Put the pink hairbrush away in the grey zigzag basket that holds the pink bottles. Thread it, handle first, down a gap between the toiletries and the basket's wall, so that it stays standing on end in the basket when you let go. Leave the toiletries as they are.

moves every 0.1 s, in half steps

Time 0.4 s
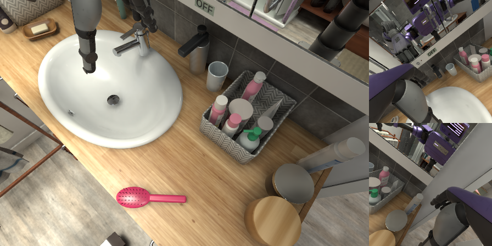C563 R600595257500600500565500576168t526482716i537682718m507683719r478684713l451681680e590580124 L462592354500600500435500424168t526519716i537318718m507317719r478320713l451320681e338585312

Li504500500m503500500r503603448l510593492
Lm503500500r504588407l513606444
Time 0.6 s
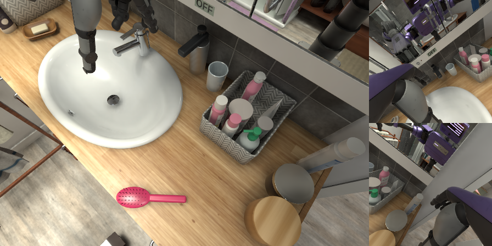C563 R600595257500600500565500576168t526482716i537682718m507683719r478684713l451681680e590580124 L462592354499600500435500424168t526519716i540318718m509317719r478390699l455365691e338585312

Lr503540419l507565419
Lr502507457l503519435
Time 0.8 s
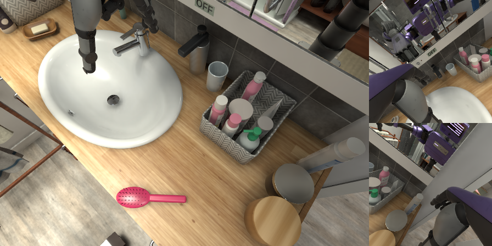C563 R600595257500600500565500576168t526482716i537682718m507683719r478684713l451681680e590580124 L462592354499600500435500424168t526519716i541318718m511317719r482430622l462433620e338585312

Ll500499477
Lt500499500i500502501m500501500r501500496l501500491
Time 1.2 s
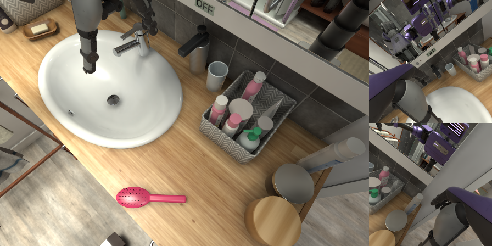C563 R600595257500600500565500576168t526482716i537682718m507683719r478684713l451681680e590580124 L462592353499600500433500426164t526515717i541326720m511322719r483430616l462432605e338585312

L499506476502518502500t500486501m500512500
L499508470502524502500i501510499m500512500
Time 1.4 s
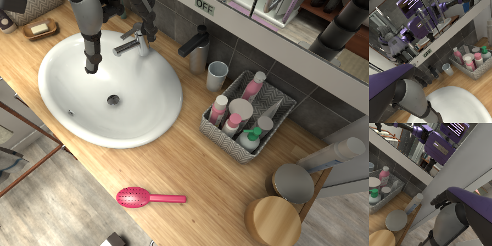C563 R600595257500600500565500576168t526482716i537682718m507683719r478684713l451681680e590580124 L462593351499600502429500430151t526507718i541333720m511328719r483430616l463432604e337585312

L499510464502528502500i501511500m500512500
L497514460504530502500i500512500m500512500
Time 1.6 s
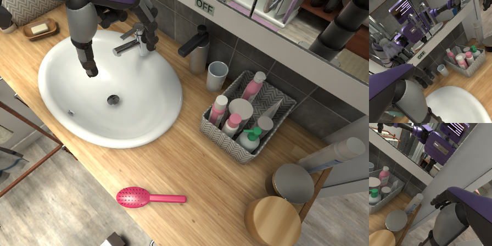C563 R600595257500600500565500576168t526482716i537682718m507683719r478684713l451681680e590580124 L462594347498600503422500438137t527501720i542339719m511336719r483430616l463432604e335587312

L498514456504532502500t500498498i500513500m500512500
L500514454502534502500t500490500i500512500m500512500
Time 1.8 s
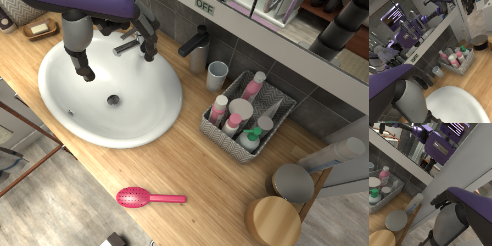C563 R600595257500600500565500576168t526482716i537682718m507683719r478684713l451681680e590580124 L462597342497600507413501451127t527501718i541349719m511345719r483430616l463432604e333588311

L500516454502536502500t500488500i500512500m500512500
L500516456502534502500t500489500i500512500m500512500
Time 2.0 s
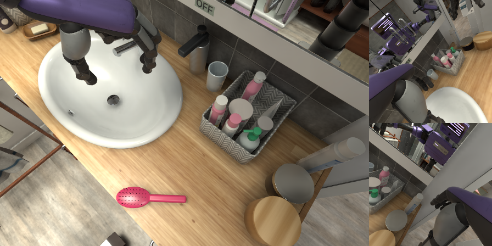C563 R600595257500600500565500576168t526482716i537682718m507683719r478684713l451681680e590580124 L463599337497600509407501464111t526492718i542357719m511353719r483430616l463432604e331590311

L498516456502534502500t500489500i500510500m500512500
L498516456502534500500t500489500i500505500m500505500
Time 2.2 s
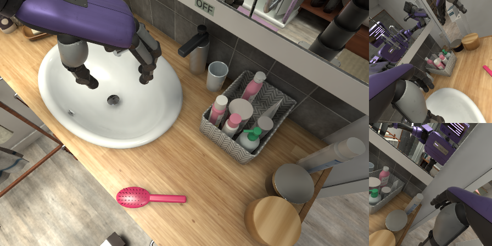C563 R600595257500600500565500576168t526482716i537682718m507683719r478684713l451681680e590580124 L463601332498599511403500477098t527486718i542363719m511361719r483430616l463432604e330591311

L498518456502534500500t500489500i500503500m500505500
L498518454500534500500t500489500i500501500m500503500
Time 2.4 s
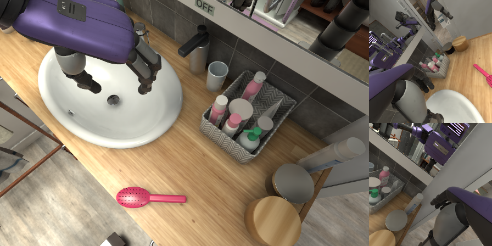C563 R600595257500600500565500576168t526482716i537682718m507683719r478684713l451681680e590580124 L463602329499599513401501487092t526481718i542364719m511361719r483430616l463432604e328593310

L498518454500534500500t499500500m500501500
L498518456502534500500t500492499i499506499m500506499r500500497l500500498
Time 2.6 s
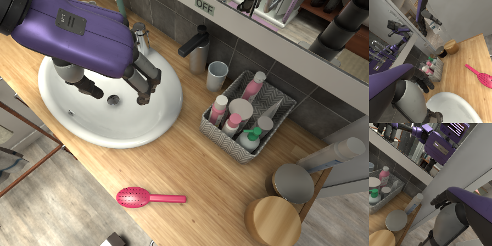C563 R600595257500600500565500576168t526482716i537682718m507683719r478684713l451681680e590580124 L463605323501599515400501504087t526477718i542365719m511363719r483430615l463432604e327595310

L498520454502536500500t500497500i500501500m500501500r499500500l500500501
L498520454502536500500t500495500i500499500l500500501
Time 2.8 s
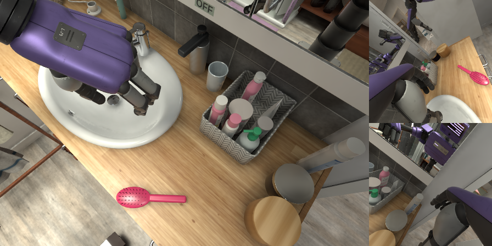C563 R600595257500600500565500576168t526482716i537682718m507683719r478684713l451681680e590580124 L463607318504599517402500518080t526472717i541367719m511366719r483430615l463432604e327597309

L498520456502534500500t500492500i500501500m500502500r500499500l501500500
L498522456502534500500t500499500i500499500m500499500r500500501l501500500
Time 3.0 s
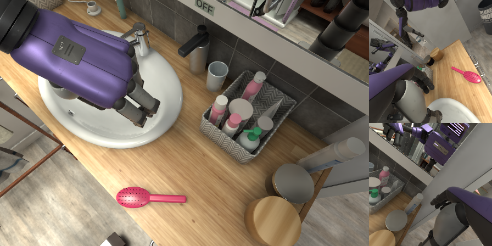C563 R600595257500600500565500576168t526482716i537682718m507683719r478684713l451681680e590580124 L463610314506598518405500531076t526469718i541367719m511367719r483429615l463432604e326598309

L498522456502534500500i500499500e516514499
L498522456502534498500r500500501e516518497
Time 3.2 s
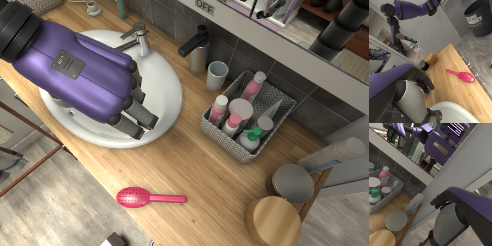C563 R600595257500600500565500576168t526482716i537682718m507683719r478684713l451681680e590580124 L463613309509598519410500544079t526470718i541366719m511365719r483430616l463432604e326599308

L496522456502534498500
L496524456502534498500
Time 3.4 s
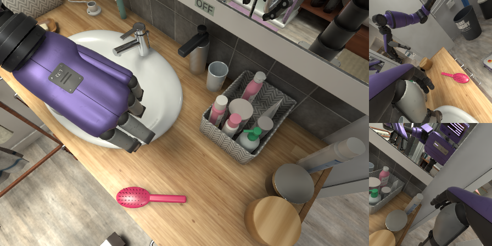C563 R600595257500600500565500576168t526482716i537682718m507683719r478684713l451681680e590580124 L463614305512597519415500553080t526471718i541365719m511365719r483430616l463432604e326601308

L498522458500534498500
L498524458500534498500
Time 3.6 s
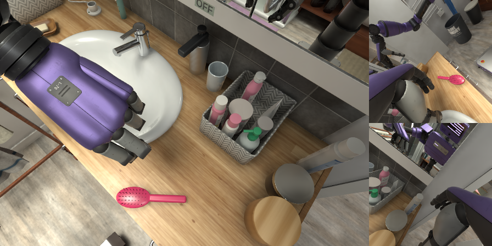C563 R600595257500600500565500576168t526482716i537682718m507683719r478684713l451681680e590580124 L463618300517597519425500566080t526471718i541365719m511365719r483430616l463432604e326604307

L496524458502534498500
L496524456502534498500
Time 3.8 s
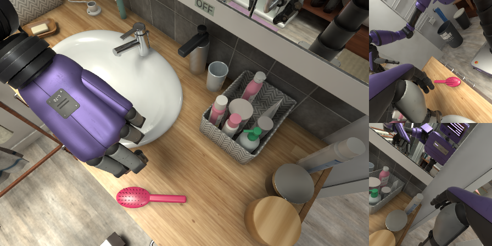C563 R600595257500600500565500576168t526482716i537682718m507683719r478684713l451681680e590580124 L463621295521596518435500576080t526471718i541365719m511365719r483430616l463432604e327606306

L498524458500534498500
L498526458500534498500
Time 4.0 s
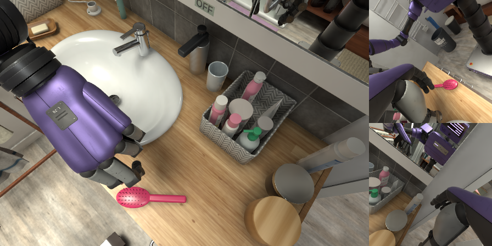C563 R600595257500600500565500576168t526482716i537682718m507683719r478684713l451681680e590580124 L463623291524596516443500582080t526471718i541365719m511365719r483430616l463432604e328608306

L498526458500534498500
L498526458502534498500
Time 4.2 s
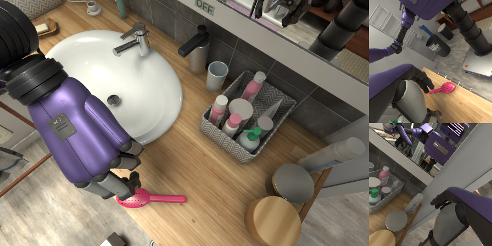C563 R600595257500600500565500576168t526482716i537682718m507683719r478684713l451681680e590580124 L463626287527595514455500589080t526471718i541365719m511365719r483430616l463432604e329611305

L497526460502534498500
L497528460500536498500
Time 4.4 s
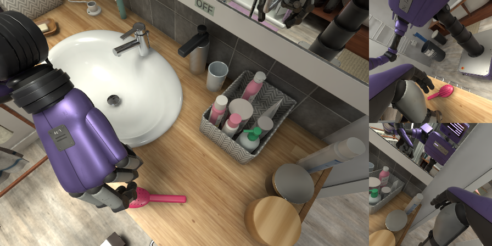C563 R600595257500600500565500576168t526482716i537682718m507683719r478684713l451681680e590580124 L463630281531594510470499596080t526471718i541365719m511365719r483430616l463432604e331613304

L497528460498534498500
L497526462500532498500
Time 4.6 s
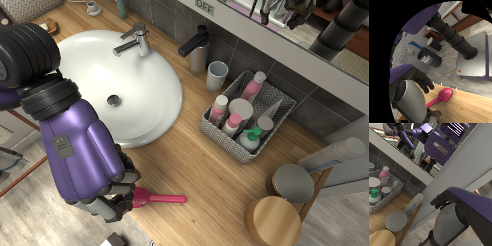C563 R600595257500600500565500576168t526482716i537682718m507683719r478684713l451681680e590580124 L463633277534594506484500599080t526471718i541365719m511365719r483430616l463432604e334615303

L499522466500528498500
L499520470500524500500
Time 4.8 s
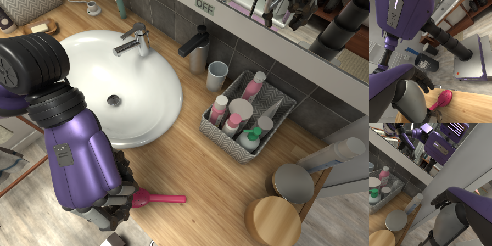C563 R600595257500600500565500576168t526482716i537682718m507683719r478684713l451681680e590580124 L463635273536593502494500600080t526471718i541365719m511365719r483430616l463432604e336617303

L499516478500520500500
L499512482500514500500
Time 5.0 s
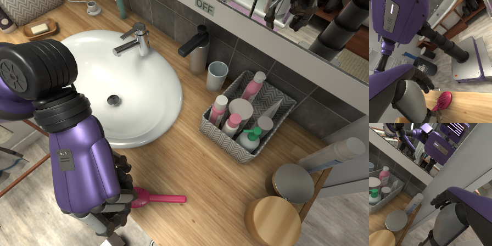C563 R600595257500600500565500576168t526482716i537682718m507683719r478684713l451681680e590580124 L463637271536593500500500600080t526471718i541365719m511365719r483430616l463432604e338619302

L498506488498508500500
hold
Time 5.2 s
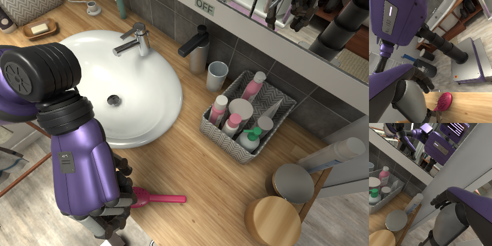C563 R600595257500600500565500576168t526482716i537682718m507683719r478684713l451681680e590580124 L463638269536593499504500600080t526471718i541365719m511365719r483430616l463432604e339619302

hold
L498498498
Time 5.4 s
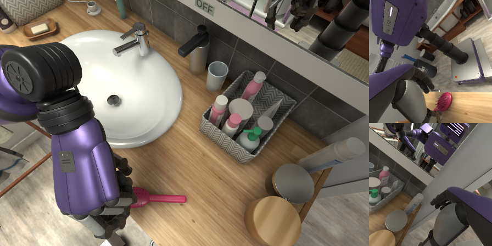C563 R600595257500600500565500576168t526482716i537682718m507683719r478684713l451681680e590580124 L463638270536593498504500600080t526471718i541365719m511365719r483430616l463432604e339619302

hold
hold
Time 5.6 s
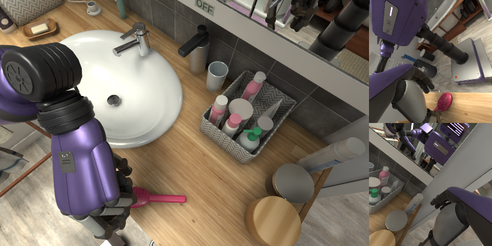C563 R600595257500600500565500576168t526482716i537682718m507683719r478684713l451681680e590580124 L463638269536593498504500600080t526471718i541365719m511365719r483430616l463432604e339619302

hold
L498496498
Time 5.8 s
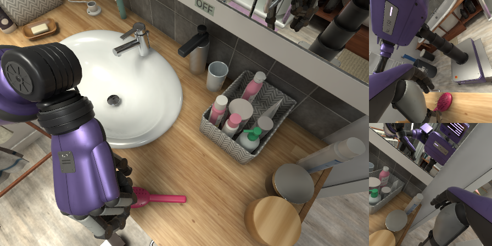C563 R600595257500600500565500576168t526482716i537682718m507683719r478684713l451681680e590580124 L463638269536593498504500600080t526471718i541365719m511365719r483430616l463432604e339619302

hold
L498498498
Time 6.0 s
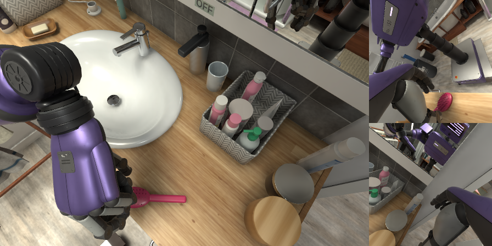C563 R600595257500600500565500576168t526482716i537682718m507683719r478684713l451681680e590580124 L463638269536593498504500600080t526471718i541365719m511365719r483430616l463432604e339619302

hold
hold
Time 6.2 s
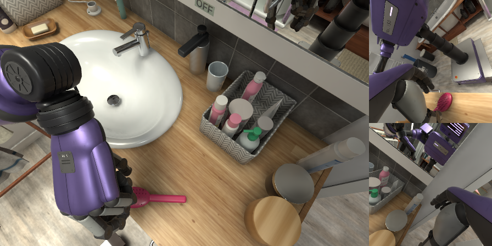C563 R600595257500600500565500576168t526482716i537682718m507683719r478684713l451681680e590580124 L463638269536593498504500600080t526471718i541365719m511365719r483430616l463432604e339619302

L498498498
R498498498
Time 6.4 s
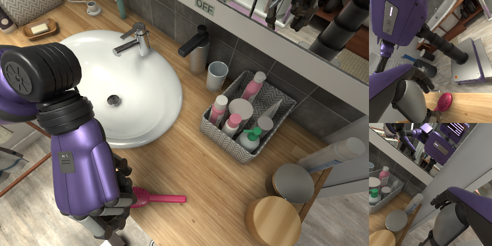C563 R600595257500600500565500576168t526482716i537682718m507683719r478684713l451681680e590580124 L463638269536593498504500600080t526471718i541365719m511365719r483430616l463432604e339619302

Le510494500
R498500498e492500510 L498500498e508490498
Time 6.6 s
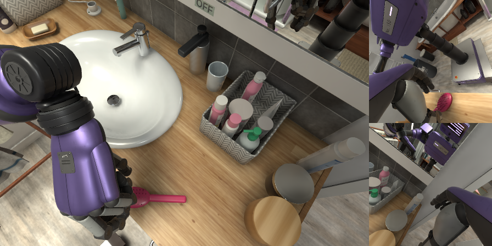C563 R600595257500600500565500576168t526482716i537682718m507683719r478684713l451681680e589580124 L463638269536593498504500600080t526471718i541365719m511365719r483430616l463432604e339619302

Re492498510 Le510492494
Re492496508 Le510494492
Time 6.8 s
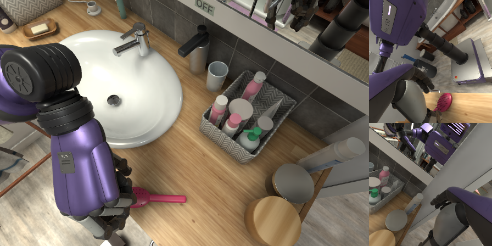C563 R600595257500600500565500576168t526482716i537682718m507683719r478684713l451681680e589579123 L463638269536593498504500600080t526471718i541365719m511365719r483430616l463432604e338617302

Re492494508 Le510490492
Re492492508 Le508486492
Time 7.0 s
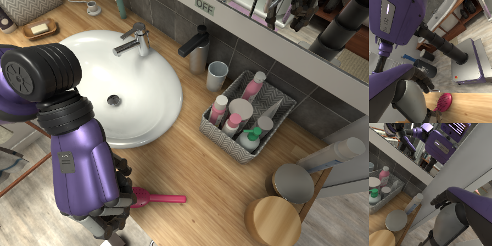C563 R600595257500600500565500576168t526482716i537682718m507683719r478684713l451681680e589578123 L463638269536593498504501600080t526471718i541365719m511365719r483430616l463432604e338616301

Re492490506 Le508484492
Re490488506 Le506484490
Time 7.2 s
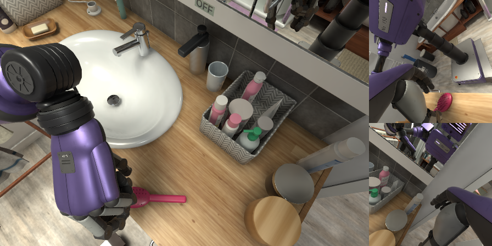C563 R600595257500600500565500576168t526482716i537682718m507683719r478684713l451681680e589577122 L463638269536593498504501600080t526471718i541365719m511365719r483430616l463432604e337614300

Re490488506 Le506482488
Re490486504 Le506480488
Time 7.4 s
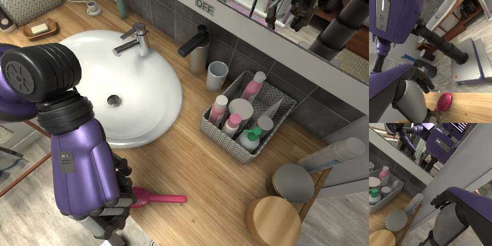C563 R600595257500600500565500576168t526482716i537682718m507683719r478684713l451681680e589575121 L463638269536593498504501600080t526471718i541365719m511365719r483430616l463432604e336611299

Re490486504 L498500498e506478488
Re490486504 Le506476488
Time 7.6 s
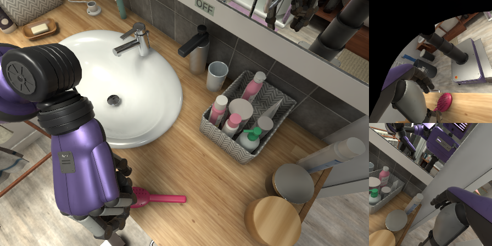C563 R600595257500600500565500576168t526482716i537682718m507683719r478684713l451681680e588573119 L463638269536593498504501600080t526471718i541365719m511365719r483430616l463432604e334609298

Re490484504 Le508476488
Re490484506 Le508476488
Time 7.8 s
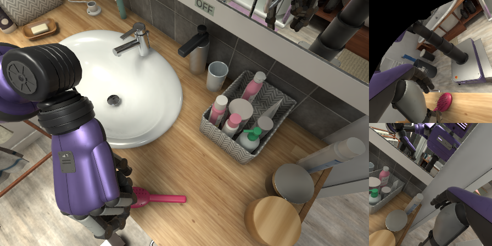C563 R600595257500600500565500576168t526482716i537682718m507683719r478684713l451681680e588570118 L463638269536593498504501600080t526471718i541365719m511365719r483430616l463432604e333606297

Re490484506 Le508476488
Re490482506 Le510476488
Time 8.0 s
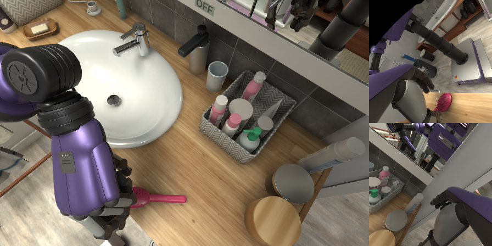C563 R600595257500600500565500576168t526482716i537682718m507683719r478684713l451681680e588568117 L463638269536593498504501600080t526471718i541365719m511365719r483430616l463432604e332603295

Re488482506 Le510476488
Re488482506 Le510474488
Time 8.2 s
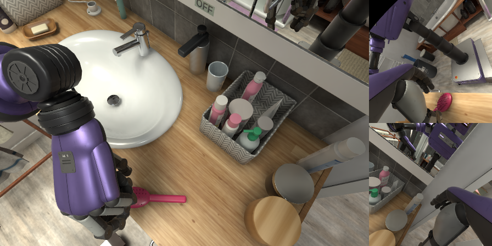C563 R600595257500600500565500576168t526482716i537682718m507683719r478684713l451681680e587566116 L463638269536593498504501600080t526471718i541365719m511365719r483430616l463432604e331600294

Re488482506 Le512472490
Re488482508 L498498498502500500500e512474490
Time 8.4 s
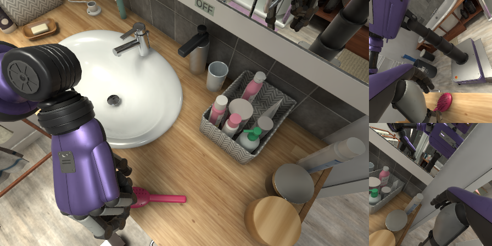C563 R600595257500600500565500576168t526482716i537682718m507683719r478684713l451681680e587563115 L463638269536593498504501600080t526471718i541365719m511365719r483430616l463432604e331596293

Re488482508 L498498498e514476491
Re488482508 Le514476491
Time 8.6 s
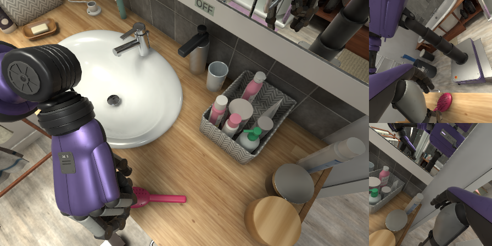C563 R600595257500600500565500576168t526482716i537682718m507683719r478684713l451681680e586561114 L463638269536593498504500600080t526471718i541365719m511365719r483430616l463432604e330593292

Re488480510 Le514476491
Re488480510 Le514476491
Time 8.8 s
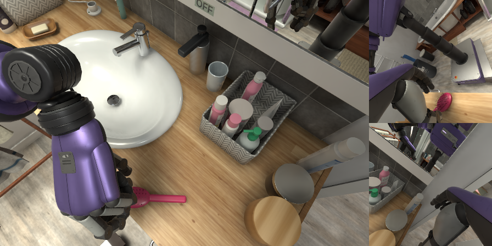C563 R600595257500600499565500576168t526482716i537682718m507683719r478684713l451681680e586559113 L463638269536593498504500600080t526471718i541365719m511365719r483430616l463432604e329590291

Re488482510 L498496498e514476491
R498496498e488482512 Le516476491
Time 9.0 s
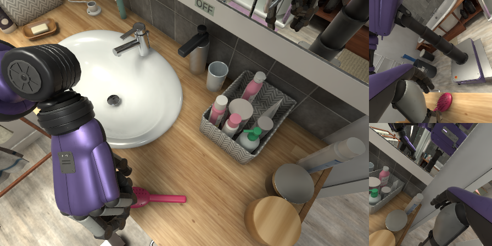C563 R600595257500600500565500576168t526482716i537682718m507683719r478684713l451681680e585556112 L463638269536593498504500600080t526471718i541365719m511365719r483430616l463432604e329587290

Re488484512 Le516480493
Re489488514 Le518486495
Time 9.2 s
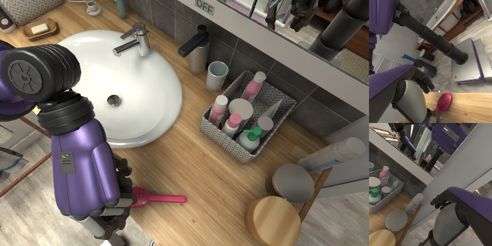C563 R600595257500600500565500576168t526482716i537682718m507683719r478684713l451681680e585554111 L463638269536593498504500600080t526471718i541365719m511365719r483430616l463432604e328585289

R498496498e489492516 Le518490495
Re489494518 L498496498
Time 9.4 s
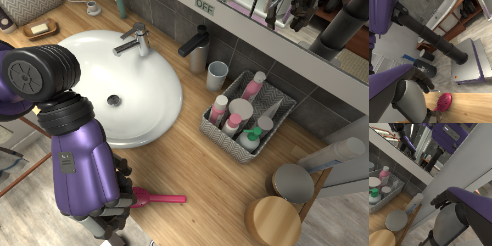C563 R600595257500600500565500576168t526482716i537682718m507683719r478684713l451681680e585553111 L463638269536593498504500600080t526471718i541365719m511365719r483430616l463432604e328583288

hold
Re491498520 L498496498e520498499
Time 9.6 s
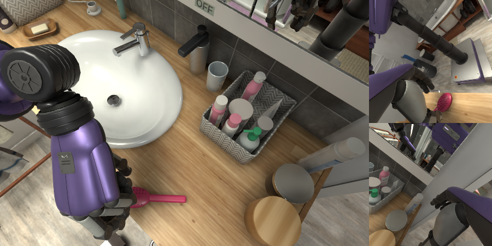C563 R600595257500600500565500576168t526482716i537682718m507683719r478684713l451681680e585552110 L463638269536593498504500600080t526471718i541365719m511365719r483430616l463432604e328583288

hold
hold
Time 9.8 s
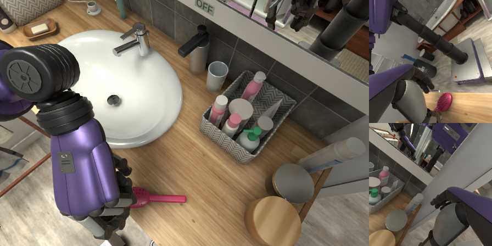C563 R600595257500600500565500576168t526482716i537682718m507683719r478684713l451681680e585552110 L463638269536593499504500600080t526471718i541365719m511365719r483430616l463432604e328582288

hold
hold
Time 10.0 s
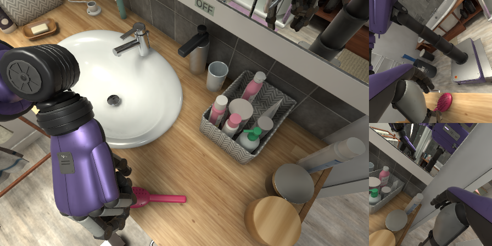C563 R600595257500600500565500576168t526482716i537682718m507683719r478684713l451681680e585552110 L463638269536593498504500600080t526471718i541365719m511365719r483430616l463432604e328582288

L502510496t500498500i500501500m500501500
L506522494t500496500
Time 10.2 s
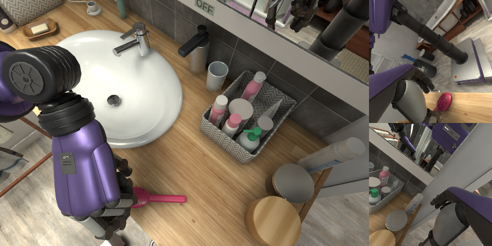C563 R600595257500600500565500576168t526482716i537682718m507683719r478684713l451681680e585552110 L463639269536593498504500600079t526471718i541366719m511365719r483430616l463432604e328582288

L506532492500498500500t501485499i500507500m500507499r500500496l500499497
L508536492t500498500i500501500m500501500r500500499l500500499
